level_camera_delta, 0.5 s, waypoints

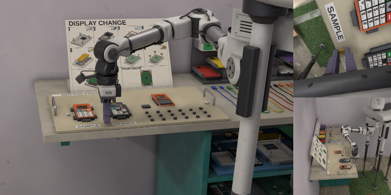R -111 596 1479, 0 100 0, -17 0 99, 14. Base. Camera 633, 1 33 94, 100 -3 0

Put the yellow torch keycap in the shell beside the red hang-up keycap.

R518481553500568500495 B500500500
